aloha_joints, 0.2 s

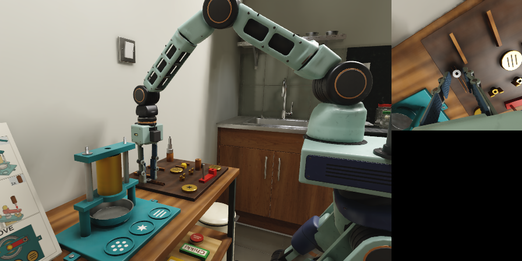R joints -21 53 -18 86 21 44 6, 589 89 40, 0 0 -100, -21 -98 0, 35. Torso joints 344. Base. Camera 78 727 339, 45 -88 -17, -89 -46 1
[-0.371, 0.931, -0.320, 1.494, 0.371, 0.776, 0.113, 0.26, 0.344, 0.000, 0.000, 0.000]

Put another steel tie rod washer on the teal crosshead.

[-0.369, 0.934, -0.319, 1.492, 0.372, 0.774, 0.112, 0.26, 0.344, 0.000, 0.000, 0.000]
